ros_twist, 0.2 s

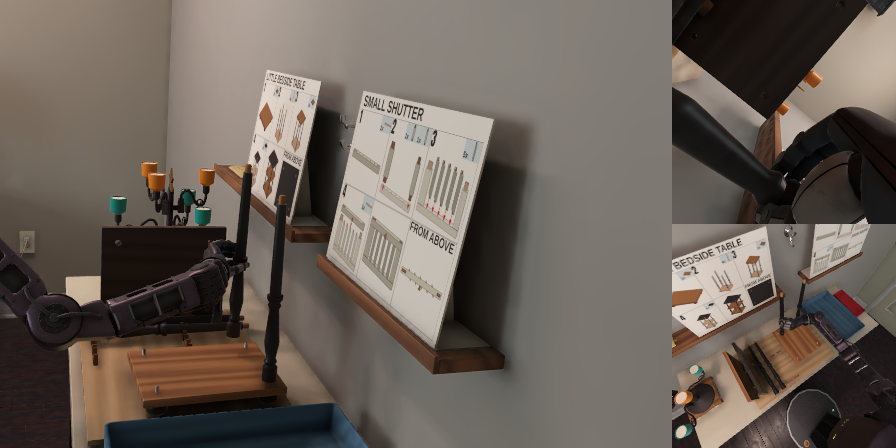R 633 -179 255, 93 37 -3, -37 93 5, 19, tips 13 23 104, 18 52 105, 3 56 105, -11 52 102, -23 51 92. Base. Camera 66 -1574 707, 48 85 -23, 88 -47 9

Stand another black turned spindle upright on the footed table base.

twist: {linear: {x: 0.064, y: 0.036, z: -0.032}, angular: {x: -0.02, y: -0.06, z: 0.00}}
gripper: {position: 0.004}
thumb: {thumb_x: 0.000, thumb_y: 0.000, thumb_z: 0.000}
index: {index_x: 0.000, index_y: 0.000, index_z: 0.000}
middle: {middle_x: 0.000, middle_y: 0.000, middle_z: 0.000}
ring: {ring_x: 0.000, ring_y: 0.000, ring_z: 0.000}
little: {little_x: 0.000, little_y: 0.000, little_z: 0.000}
cmd_vel: {linear: {x: 0.000, y: 0.000}, angular: {z: 0.00}}
